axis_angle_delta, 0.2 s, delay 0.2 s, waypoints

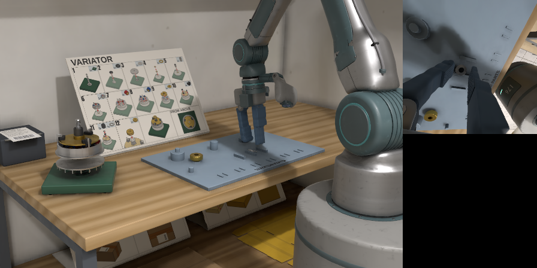R 452 -136 50, -17 0 -98, -98 1 17, 33. Base. Camera -422 889 460, 71 -65 -28, -68 -74 1

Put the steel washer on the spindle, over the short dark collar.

position: 0.2 0.2 -2.5; rotation: 0.08 0.17 0.98 1.2; gripper: 2.5
base: 0.0 -0.1 0.0
